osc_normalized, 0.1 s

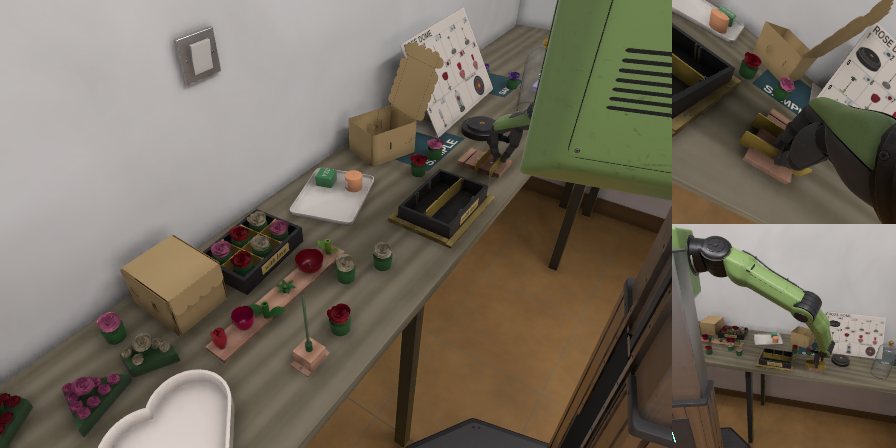R 185 -630 39, 4 -1 -100, 97 -26 4, 0, tips 15 39 125, 24 53 127, 6 54 126, -10 41 66. Base. Camera 126 528 723, 32 -70 -63, -92 -39 -4

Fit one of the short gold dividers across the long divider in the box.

[0.002, -0.003, 0.011, 0.005, 0.003, 0.003, 1.00, 0.006, 0.027, -0.010, -0.005, -0.012, -0.005, 0.000, 0.016, -0.005, 0.000, 0.000, 0.000, 0.000, 0.000, 0.000]
